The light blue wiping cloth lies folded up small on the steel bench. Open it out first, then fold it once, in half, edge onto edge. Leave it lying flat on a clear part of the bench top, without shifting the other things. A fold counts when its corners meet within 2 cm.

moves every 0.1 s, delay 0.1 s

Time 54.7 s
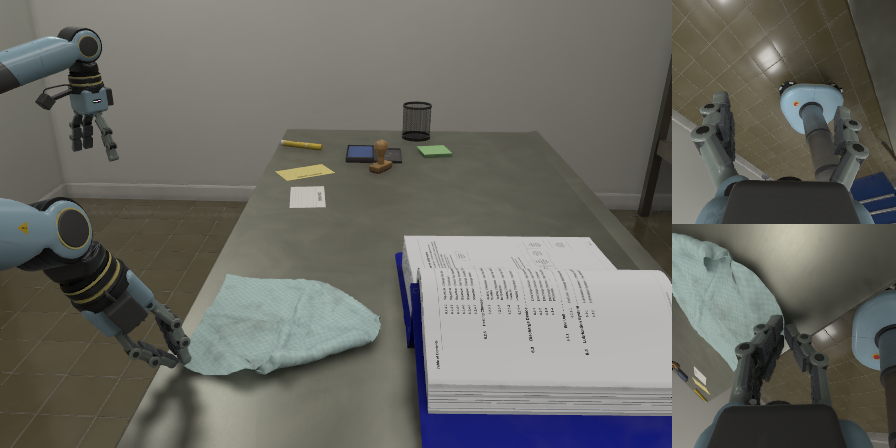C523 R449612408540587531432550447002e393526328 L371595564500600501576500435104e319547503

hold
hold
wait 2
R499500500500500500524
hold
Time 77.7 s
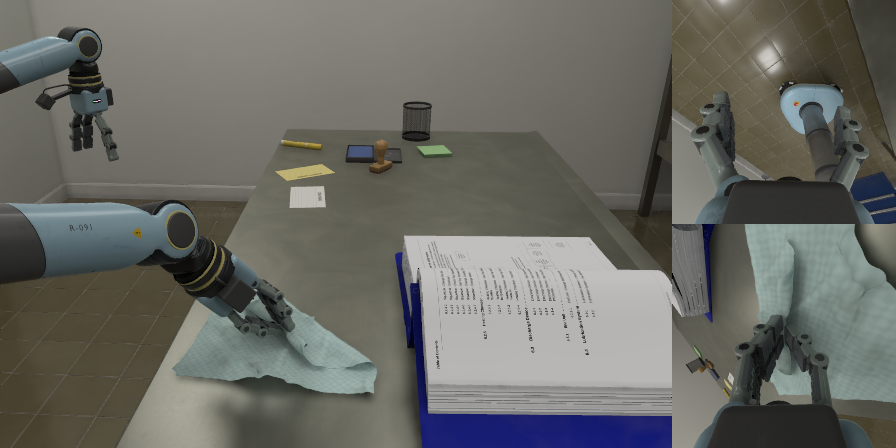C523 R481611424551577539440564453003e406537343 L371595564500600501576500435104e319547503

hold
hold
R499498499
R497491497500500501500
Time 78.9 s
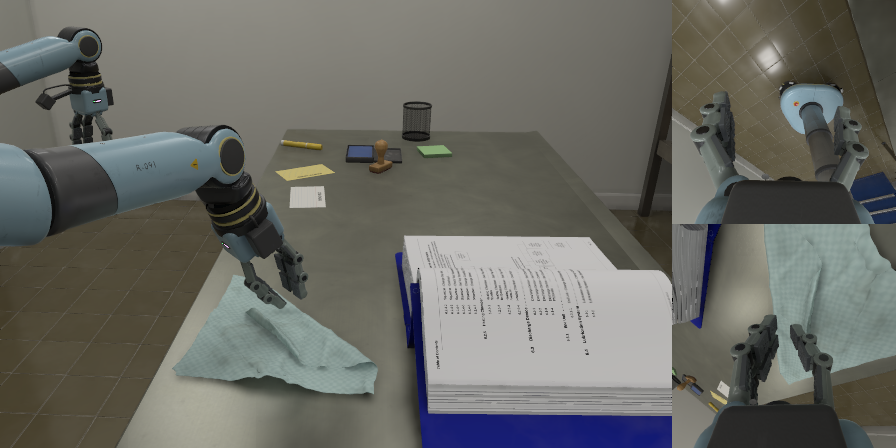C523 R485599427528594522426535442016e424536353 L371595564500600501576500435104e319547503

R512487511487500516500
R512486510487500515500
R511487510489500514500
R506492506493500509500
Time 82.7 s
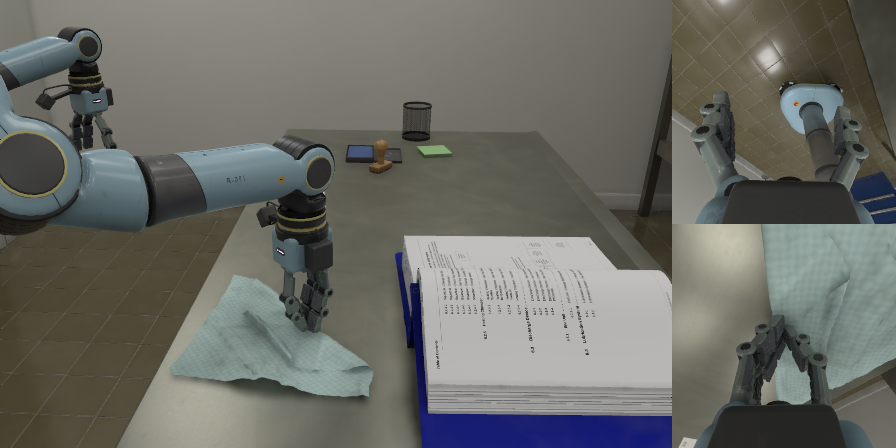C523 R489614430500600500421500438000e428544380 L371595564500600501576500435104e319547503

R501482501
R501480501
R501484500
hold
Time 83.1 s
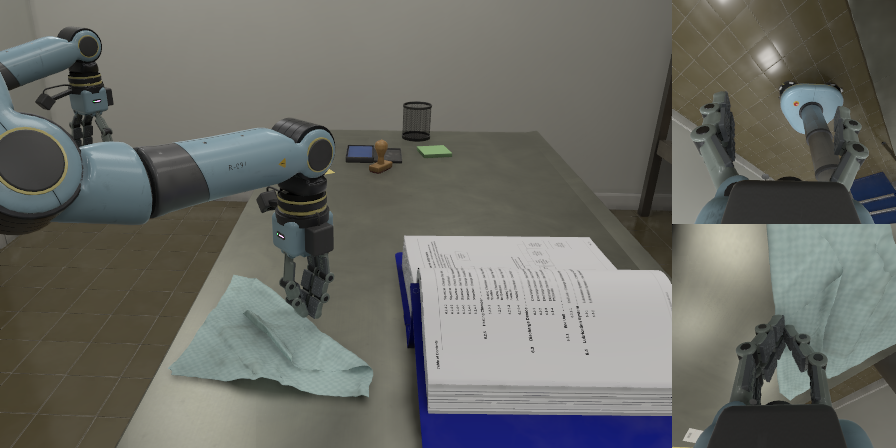C523 R490607431501600500421501438000e429543378 L371595564500600501576500435104e319547503

hold
R500500500
hold
R496501498500500500513
R490504494
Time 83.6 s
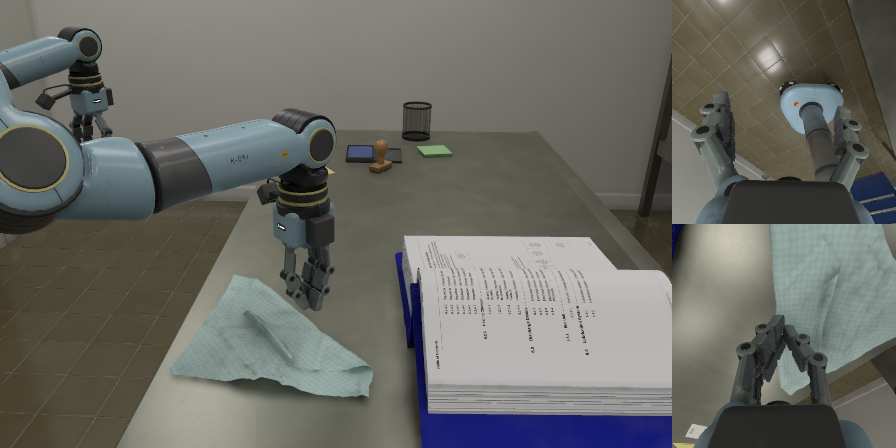C523 R490606431500600500421500438000e429543377 L371595564500600501576500435104e319547503

R486507492
R486509492
R490510494
R494511497
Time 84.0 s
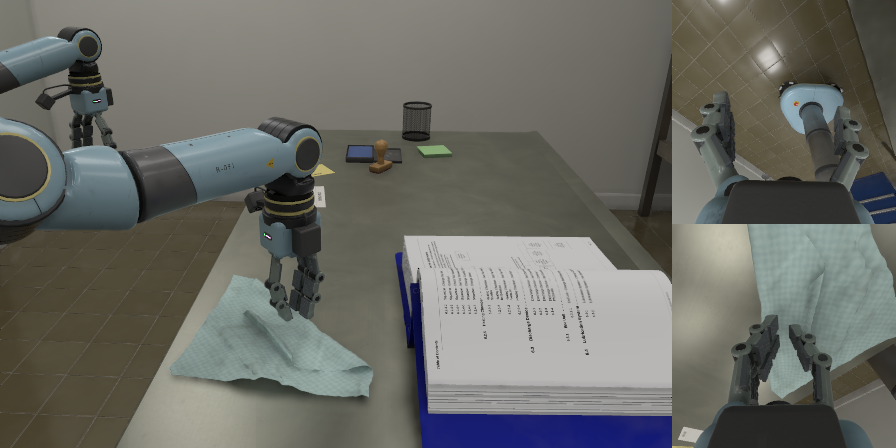C523 R485609428501600500421500438013e426543374 L371595564500600501576500435104e319547503

R497512499
R499512500
R500508500
hold
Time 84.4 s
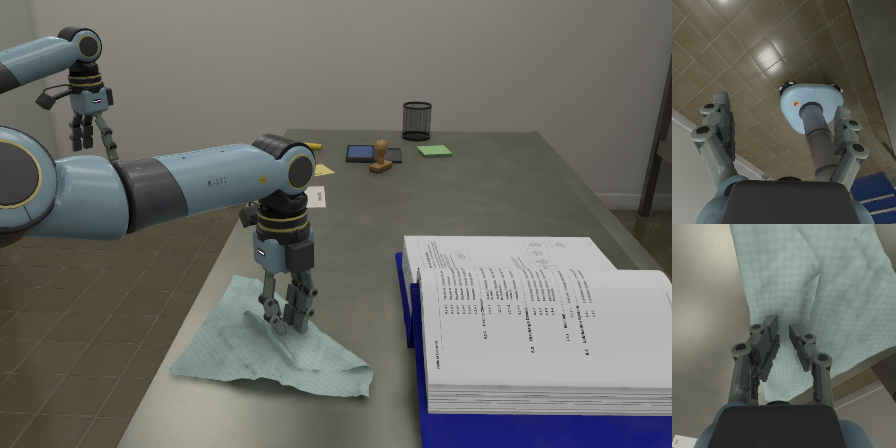C523 R484614427500600500421500438013e424545374 L371595564500600501576500435104e319547503

R500500500
hold
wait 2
R500500499500500500494
R500500499500500500494
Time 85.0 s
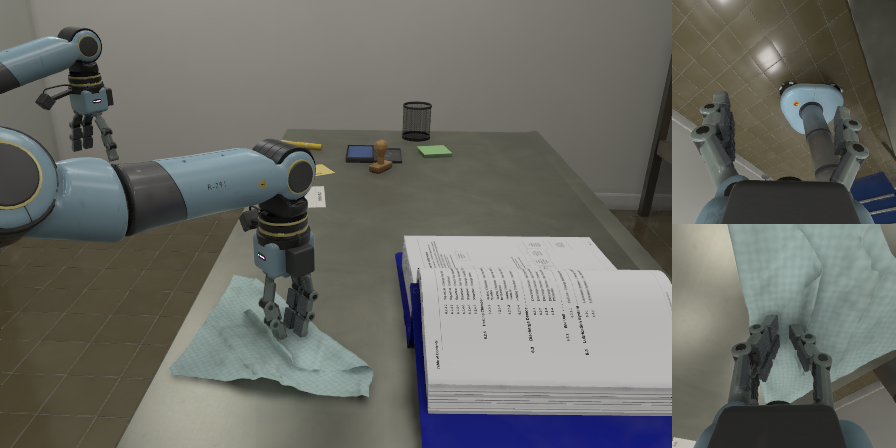C523 R484615428500600500421500438013e424545375 L371595564500600501576500435104e319547503

R500500500500500500494
hold
R499500500
hold
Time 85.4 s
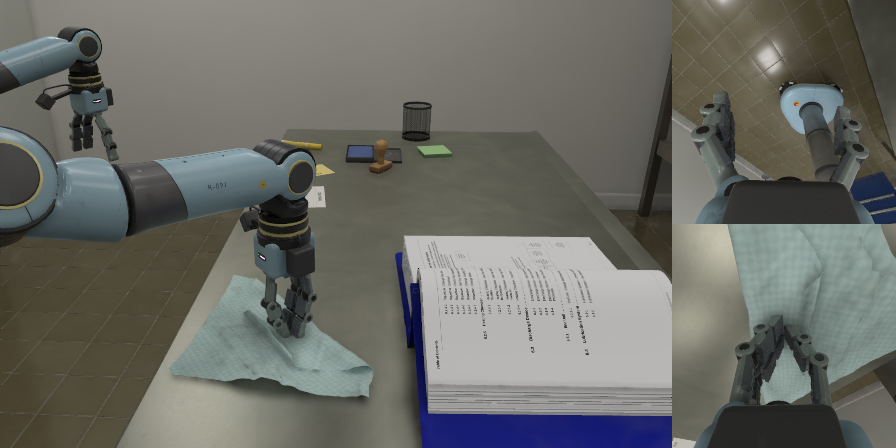C523 R484615428500600500421500438002e424545375 L371595564500600501576500435104e319547503

hold
hold
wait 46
R501492500
R502485501
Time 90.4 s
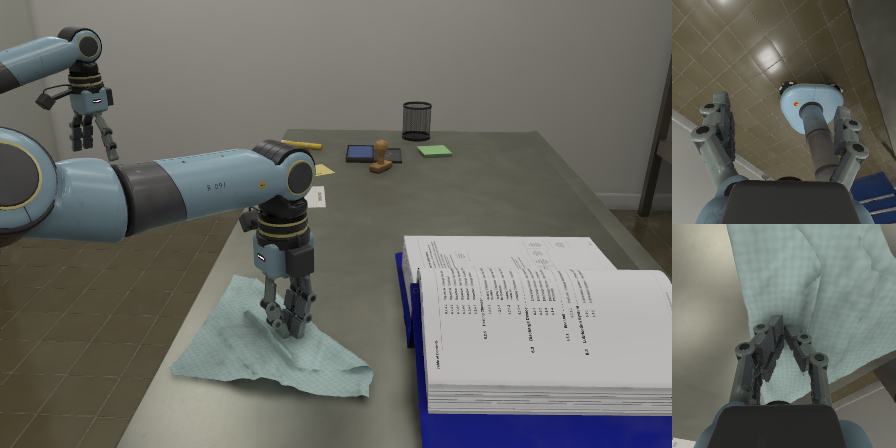C523 R483615427500600500421500438002e424545375 L371595564500600501576500435104e319547503

R502482502500500500495
R501484502
R501489501
hold
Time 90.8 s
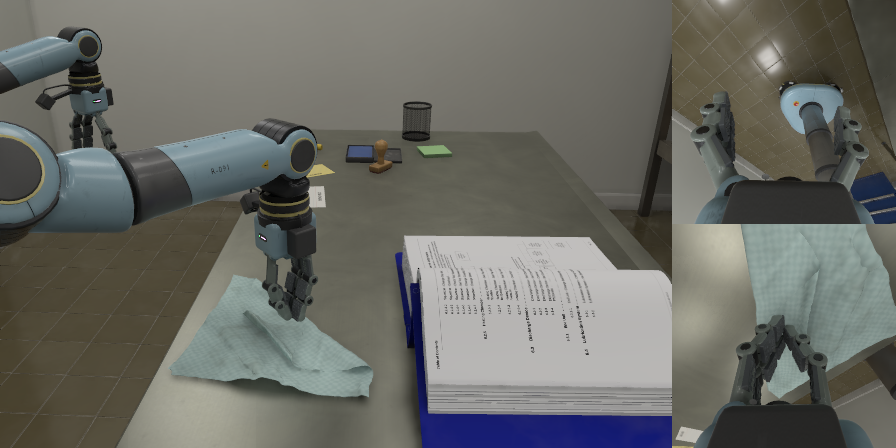C523 R484608428501600500421501438000e426543373 L371595564500600501576500435104e319547503

hold
hold
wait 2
R498504499500500500515
R497508498
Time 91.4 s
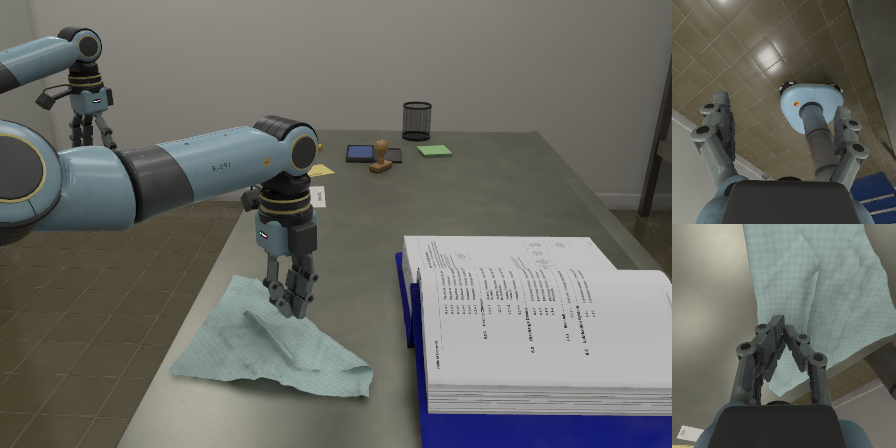C523 R484608428500600500421500438000e426543373 L371595564500600501576500435104e319547503

R498511498
R499511498
R499512499
R499512500
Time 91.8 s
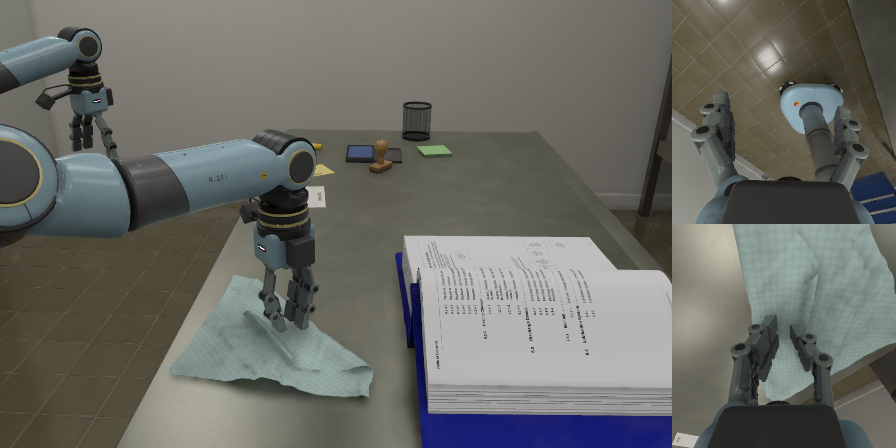C523 R484613427500600500421500438015e425544374 L371595564500600501576500435104e319547503

hold
R500502500
hold
hold
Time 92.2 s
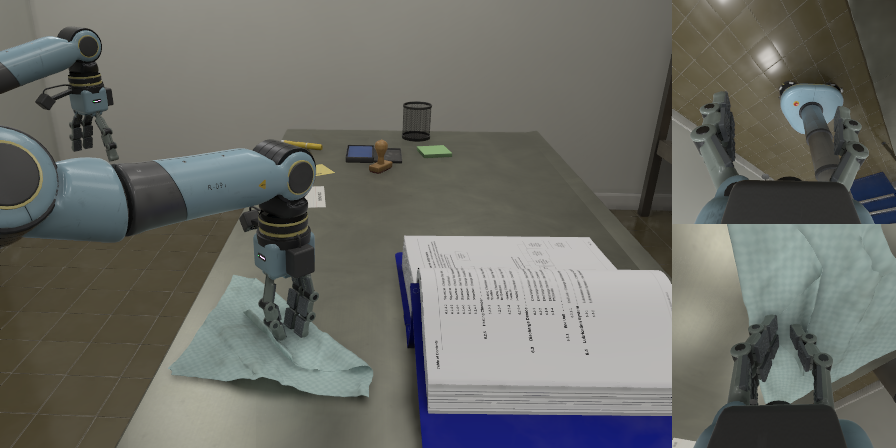C523 R484615428500600500421500438015e424545375 L371595564500600501576500435104e319547503

hold
R500500499500500500493
R500500499500500500493
R500500500500500500493
hold
R499500500500500500495
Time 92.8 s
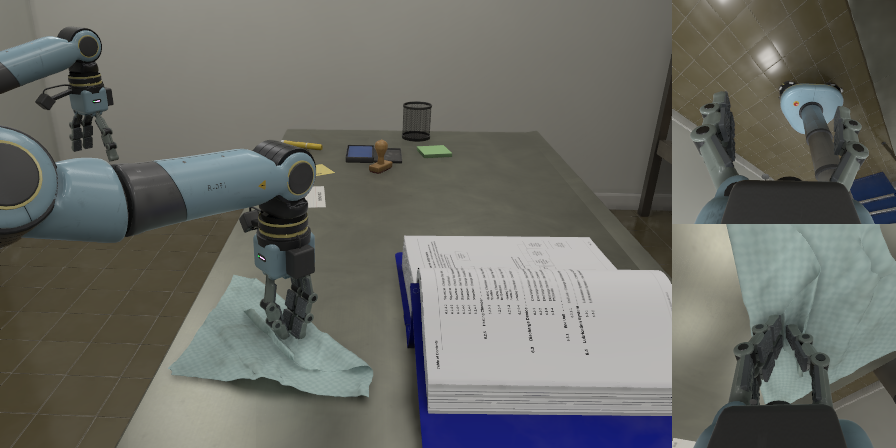C523 R484615427500600500421500438006e424545375 L371595564500600501576500435104e319547503

hold
hold
hold
hold
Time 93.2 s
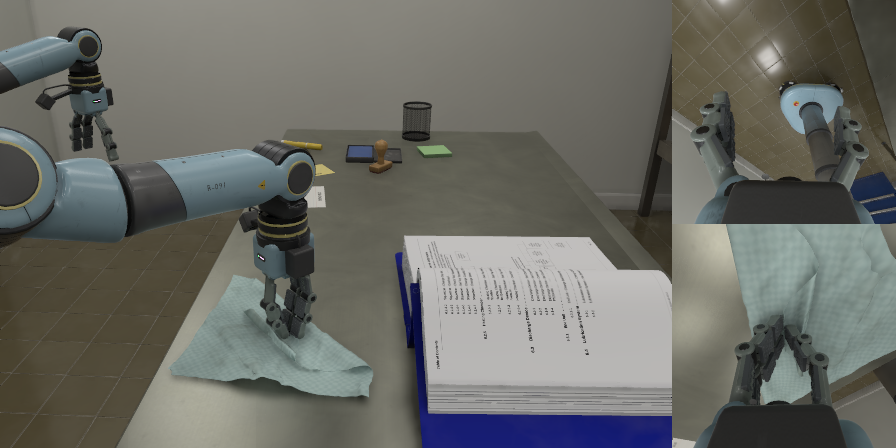C523 R483615427500600500421500438002e424545375 L371595564500600501576500435104e319547503

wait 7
R500499500
R501493501
R502486501
R502482501
R501483501
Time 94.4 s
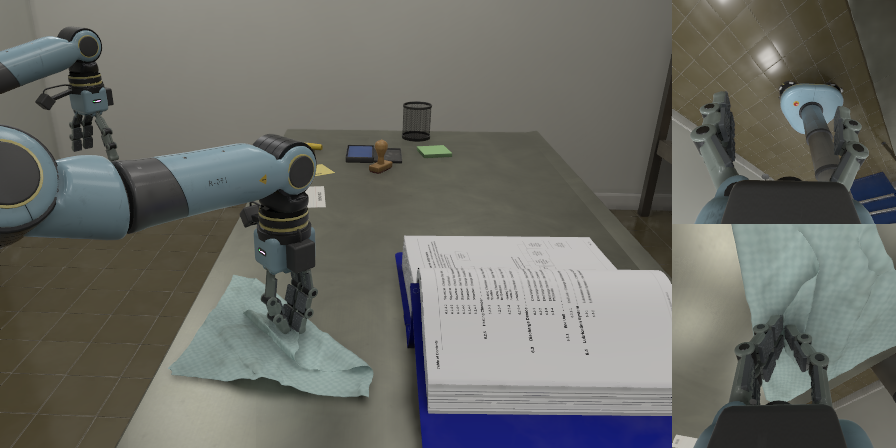C523 R484612428501600500421500438002e425544374 L371595564500600501576500435104e319547503

R501489501
hold
hold
R499500500
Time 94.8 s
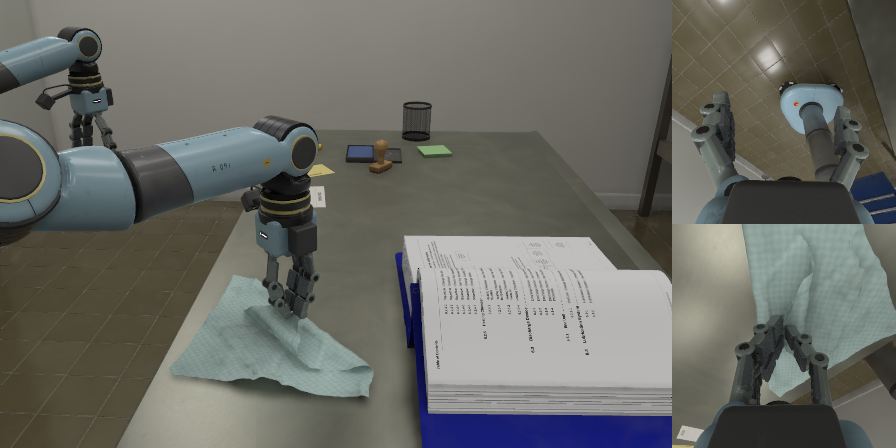C523 R484608428500600500421500438002e426543373 L371595564500600501576500435104e319547503

hold
R501498501
R510488510503499497500
R520478519506498493500
R527478526507497491500
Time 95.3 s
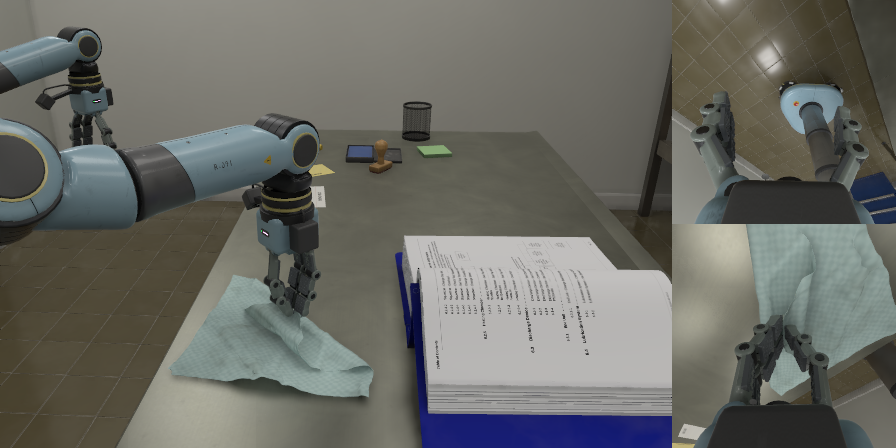C523 R486606430502600502422502438002e427543373 L371595564500600501576500435104e319547503

R529486529507497491500
R530497530507497492500
R530505530506496493500
R528513529505496495500
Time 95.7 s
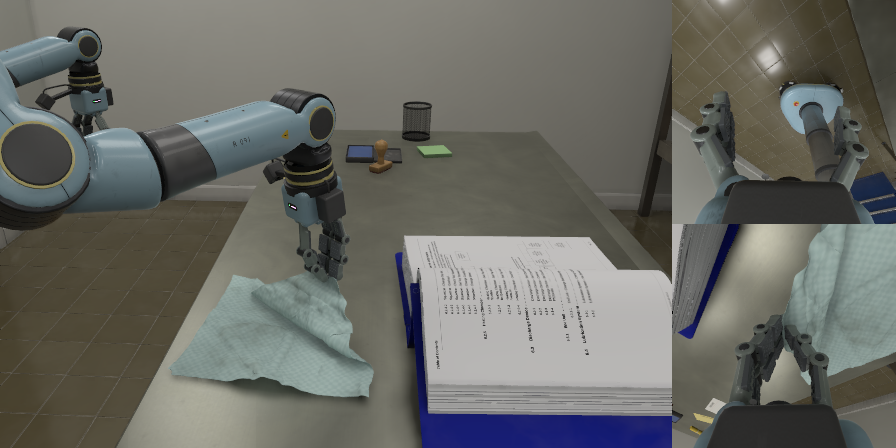C523 R498600441513598512425518436002e431542381 L371595564500600501576500435104e319547503

R524517527504497496500
R520520521502498497500
R515520515501498498500
R509519509
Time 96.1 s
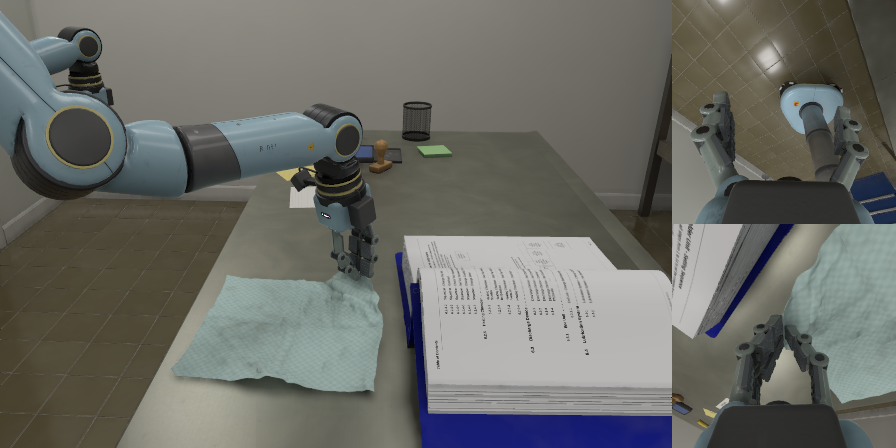C523 R509606452518597518430525434002e435541395 L371595564500600501576500435104e319547503

R504518504
R501511501500500499500
hold
hold
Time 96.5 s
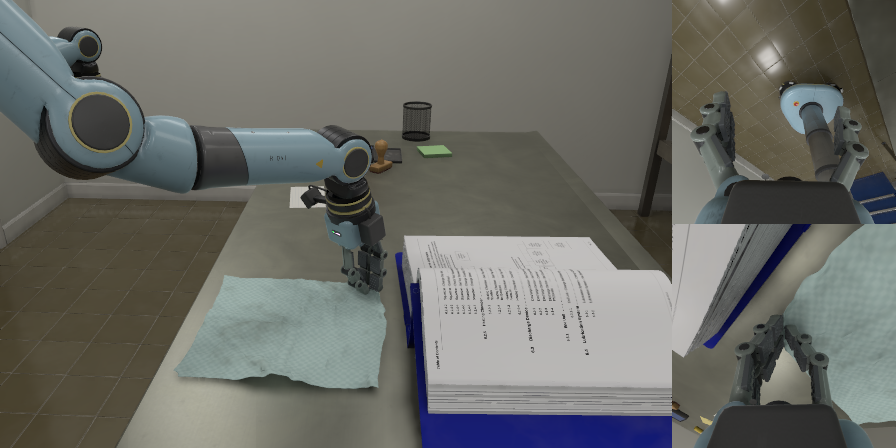C523 R512613455518597518431526433002e436539402 L371595564500600501576500435104e319547503

R499500499
hold
hold
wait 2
R499500500500500500519
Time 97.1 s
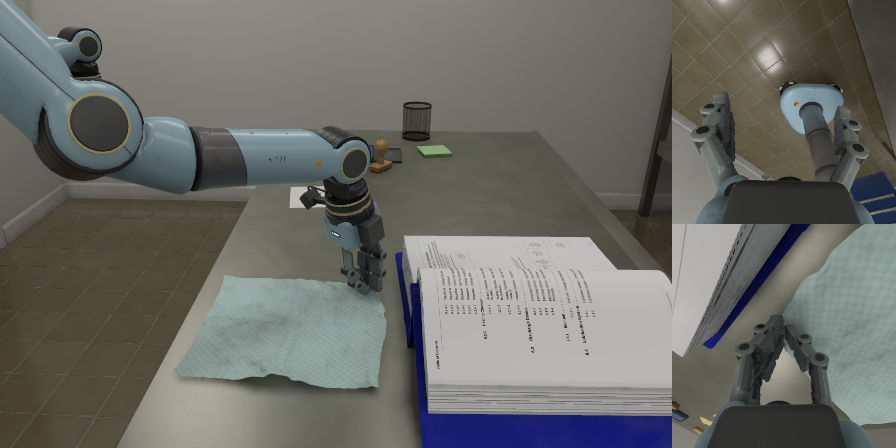C523 R512613455519597518431526433002e436539402 L371595564500600501576500435104e319547503

hold
hold
R500499500
hold
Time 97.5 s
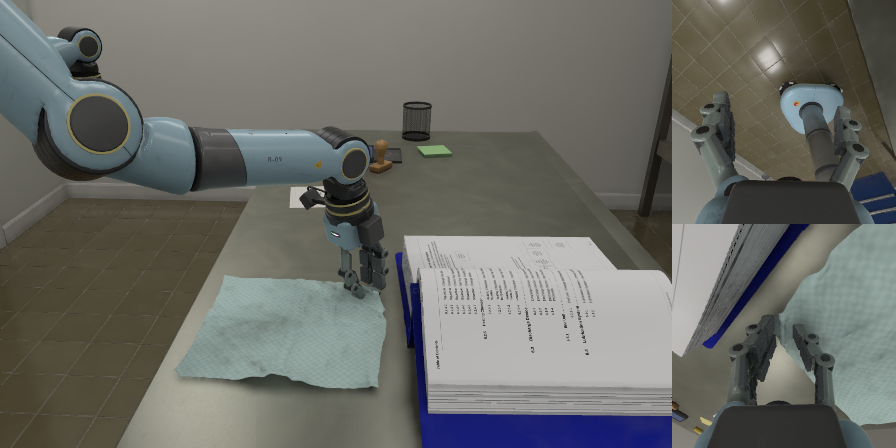C523 R512613455519597518431526433022e436539402 L371595564500600501576500435104e319547503

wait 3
R498494498
R495483497
R489475496500499500500
R483472495499497500500
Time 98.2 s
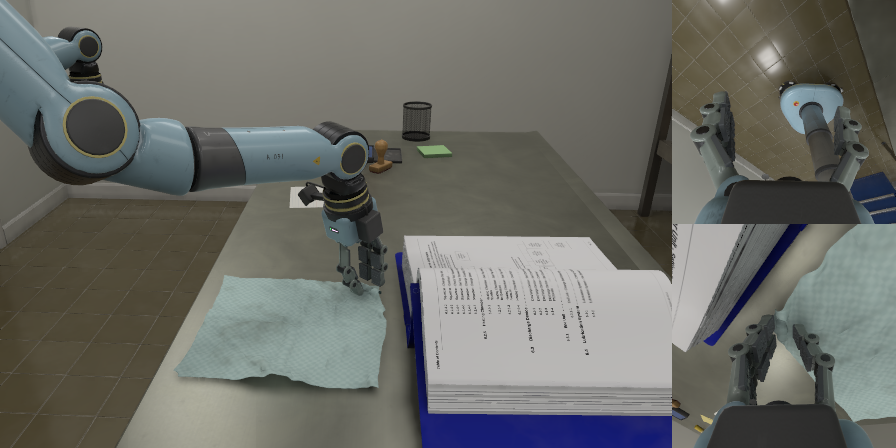C523 R511610455519597518431526433022e435540399 L371595564500600500576500435104e319547503

R476476497498494501500
R470481502496490502500
R466486504495486503500
R464489506495484503500
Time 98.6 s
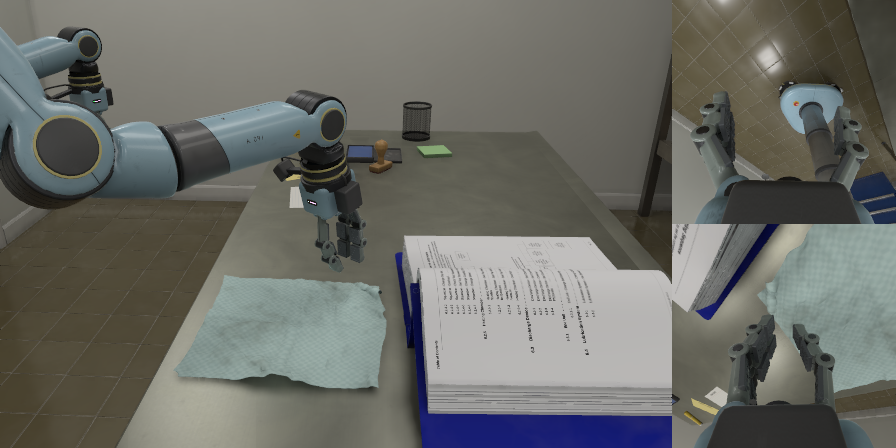C523 R501600454517597517436524426022e431543392 L371595564500600501576500435104e319547503

R464490506495484503500
R464490505494484503500
R463490506494483504500
R463490506494483504500
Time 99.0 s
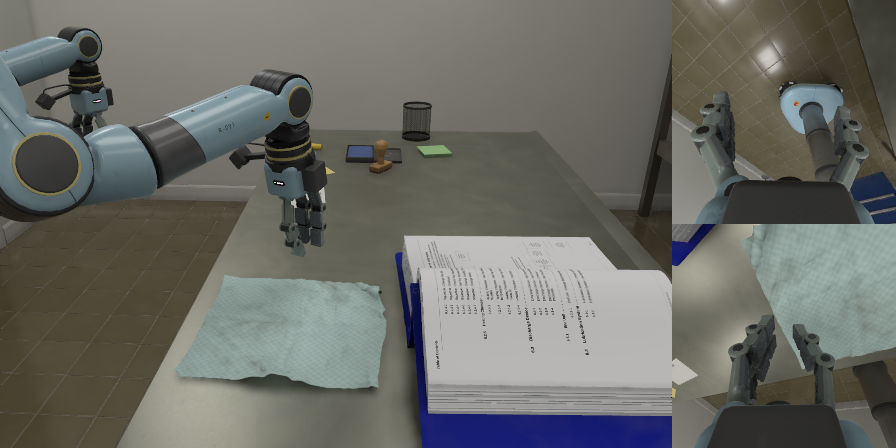C523 R486596456510599512454516412022e425547392 L371595564500600501576500435104e319547503

R464490506495484503500
R464490506495484503500
R464490506494483503500
R463490505494483503500
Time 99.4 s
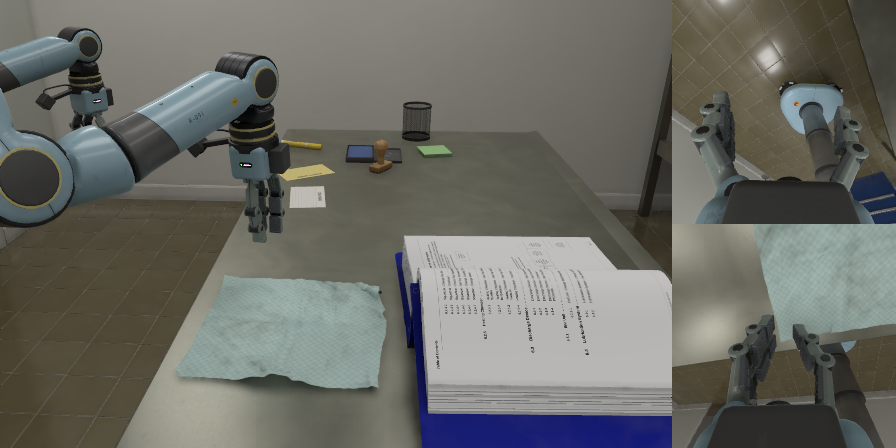C523 R471591459504600506476507403022e418550395 L371595564500600501576500435104e319547503

R471492504495487503500
R486496502
R497499501
hold
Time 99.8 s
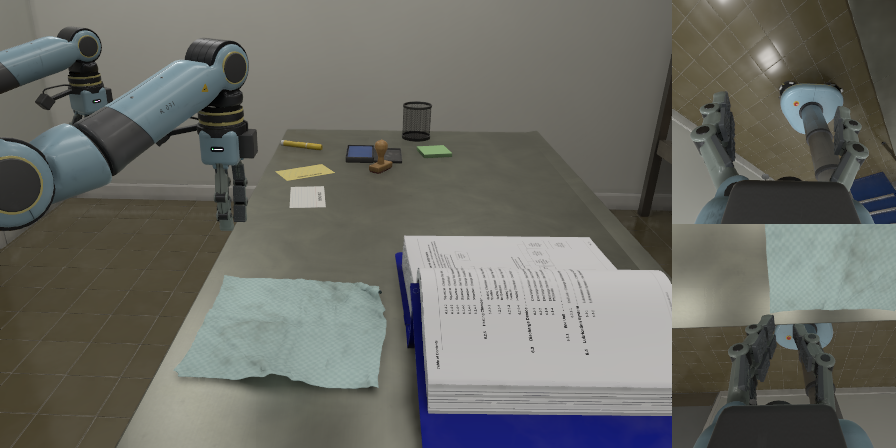C523 R460588460500600500494500400022e410553401 L370595564500600501576500435104e319547503

hold
R499517503500500500494
R498535506
R498544507500501500500
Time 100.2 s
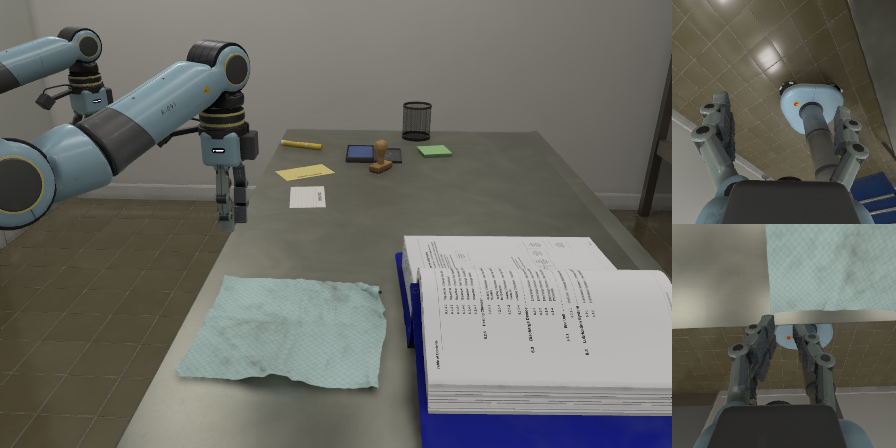C523 R460593461500600500493500400018e408553402 L370595564500600501576500435104e319547503

R498542508
R498536506
R498529504501501499500
R499521502
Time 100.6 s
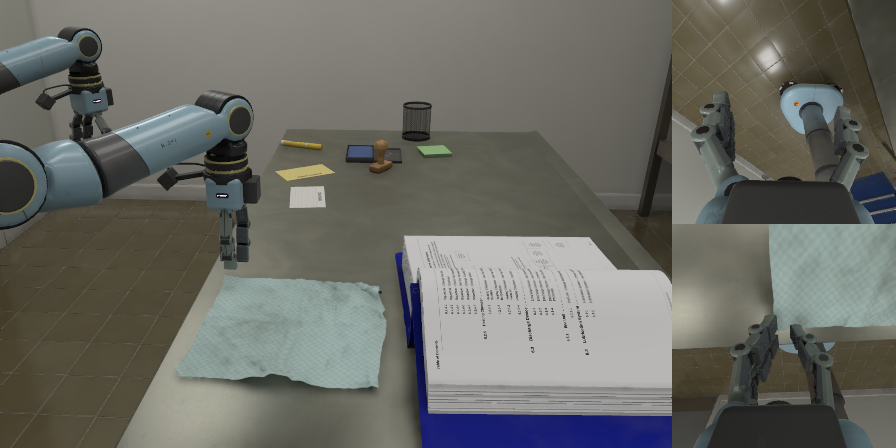C523 R459609464499600499493499400016e406553404 L371595564500600501576500435104e319547503

R500515501
R500508500
hold
hold
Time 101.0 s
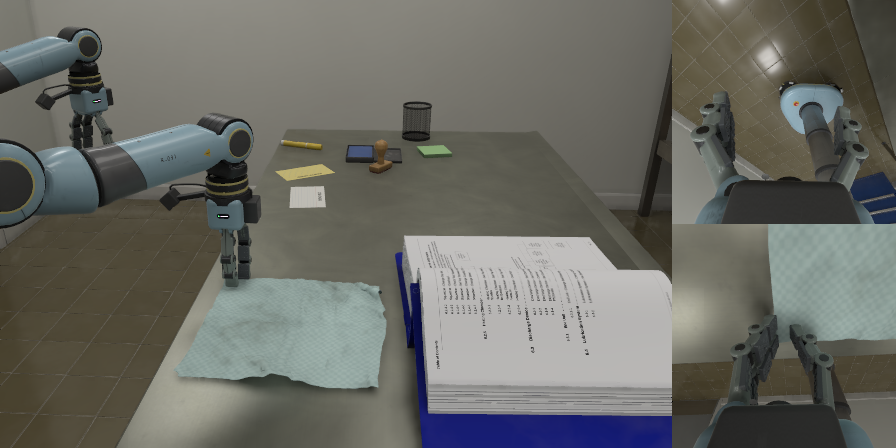C523 R459615465500600500492500400015e405553405 L371595564500600501576500435104e319547503

hold
hold
R499500500
hold
hold
